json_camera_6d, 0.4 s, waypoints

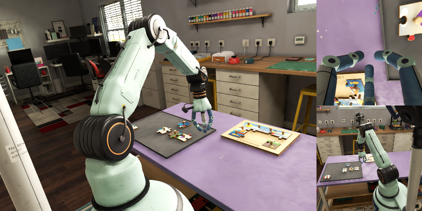R 216 107 1066, 17 96 21, 6 -22 97, 22, tips 0 -19 147, 17 9 146, -17 10 147. Base. Camera 1379, -13 -93 -34
{"arm": {"position": [0.216, 0.107, 1.066], "rotation": [-0.983, 0.157, 0.098, 0.061, -0.224, 0.973], "gripper": 0.022, "thumb": [0.000, -0.019, 0.147], "index": [0.017, 0.009, 0.146], "middle": [-0.017, 0.010, 0.147]}, "base": [0.000, 0.000, 0.000]}

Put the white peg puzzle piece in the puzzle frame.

{"arm": {"position": [0.140, 0.107, 1.100], "rotation": [-0.854, 0.006, 0.520, 0.494, -0.307, 0.814], "gripper": 0.023, "thumb": [0.000, -0.019, 0.147], "index": [0.016, 0.009, 0.146], "middle": [-0.016, 0.010, 0.147]}, "base": [0.000, 0.000, 0.001]}
